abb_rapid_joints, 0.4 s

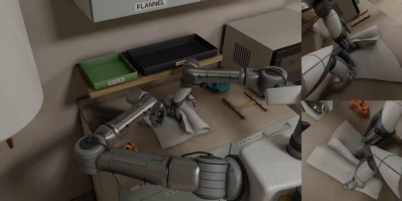R joints 90 15 -76 65 97 -77 -35, 678 90 43, 9 -42 -90, -18 89 -43, 82, tips 11 2 134, 25 100 135, 6 100 135, -11 100 132. L joints 52 69 -53 113 83 -53 -2, 634 251 36, 0 0 -100, -58 82 0, 14, tips 17 -38 133, 24 -67 134, 7 -69 134, -11 -69 131. Torso joints 662. Base. Camera -419 521 996, 78 -18 -61, -23 -97 -1
T_ROB_R: MoveAbsJ [89.7,14.6,-75.6,64.8,96.6,-77.1,-35.4], vmax, fine, tool0;
T_ROB_R: g_MoveTo 81.9;
T_ROB_R: Set_thumb [10.6,2.0,133.9];
T_ROB_R: Set_index [25.3,99.9,135.2];
T_ROB_R: Set_middle [6.5,100.4,135.4];
T_ROB_R: Set_ring [-11.2,100.4,131.6];
T_ROB_L: MoveAbsJ [52.4,68.9,-52.6,112.9,83.3,-53.0,-2.4], vmax, fine, tool0;
T_ROB_L: g_MoveTo 13.9;
T_ROB_L: Set_thumb [16.6,-37.9,132.9];
T_ROB_L: Set_index [24.4,-66.6,134.4];
T_ROB_L: Set_middle [6.6,-69.4,134.5];
T_ROB_L: Set_ring [-11.4,-69.3,131.3];
Set_torso [662.0];
Set_base [0.0,0.0,0.0];

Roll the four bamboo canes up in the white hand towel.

T_ROB_R: MoveAbsJ [89.7,14.6,-75.7,64.7,96.6,-77.1,-35.4], vmax, fine, tool0;
T_ROB_R: g_MoveTo 81.6;
T_ROB_R: Set_thumb [10.9,1.9,134.0];
T_ROB_R: Set_index [25.3,99.6,135.2];
T_ROB_R: Set_middle [6.1,100.1,135.5];
T_ROB_R: Set_ring [-11.3,100.0,131.6];
T_ROB_L: MoveAbsJ [50.9,67.9,-53.4,112.3,81.3,-51.8,-2.5], vmax, fine, tool0;
T_ROB_L: g_MoveTo 20.0;
T_ROB_L: Set_thumb [16.0,-32.0,134.4];
T_ROB_L: Set_index [24.4,-68.4,135.0];
T_ROB_L: Set_middle [6.6,-68.5,135.4];
T_ROB_L: Set_ring [-11.4,-69.3,131.4];
